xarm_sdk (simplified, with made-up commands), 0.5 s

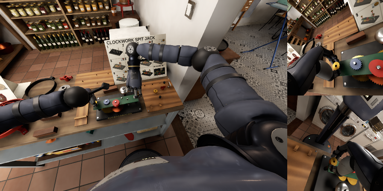R 454 -88 947, -4 1 -100, -97 25 4, 21, tips 15 28 124, 24 64 125, 6 65 125, -10 42 56, -22 42 51. L 473 160 928, 0 1 -100, -96 -29 0, 21, tips 15 -28 124, 24 -64 125, 6 -65 125, -10 -43 56, -22 -42 51. Base. Camera 119 -21 1403, 55 -16 -82, -28 -96 0
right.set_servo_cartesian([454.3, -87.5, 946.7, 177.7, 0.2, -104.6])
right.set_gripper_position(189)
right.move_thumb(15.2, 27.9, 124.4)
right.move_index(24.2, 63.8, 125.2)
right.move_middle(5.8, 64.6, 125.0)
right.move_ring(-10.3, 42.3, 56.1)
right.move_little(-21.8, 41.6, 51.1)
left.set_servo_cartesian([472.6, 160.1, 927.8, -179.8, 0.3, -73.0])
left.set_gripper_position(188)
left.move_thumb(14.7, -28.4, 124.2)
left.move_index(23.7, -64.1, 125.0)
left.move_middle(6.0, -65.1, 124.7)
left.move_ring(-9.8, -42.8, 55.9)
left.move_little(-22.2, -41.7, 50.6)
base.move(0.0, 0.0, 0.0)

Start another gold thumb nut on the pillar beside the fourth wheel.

right.set_servo_cartesian([458.2, -68.2, 933.5, 178.2, 0.1, -103.1])
right.set_gripper_position(59)
right.move_thumb(17.4, 43.9, 120.2)
right.move_index(22.8, 56.2, 122.8)
right.move_middle(5.6, 57.8, 123.0)
right.move_ring(-10.6, 42.6, 55.8)
right.move_little(-21.4, 41.6, 51.2)
left.set_servo_cartesian([473.0, 160.4, 927.4, -179.8, 0.3, -73.0])
left.set_gripper_position(59)
left.move_thumb(16.2, -42.9, 120.0)
left.move_index(22.5, -57.5, 123.0)
left.move_middle(6.4, -59.6, 122.5)
left.move_ring(-9.9, -42.3, 56.5)
left.move_little(-21.9, -41.8, 50.4)
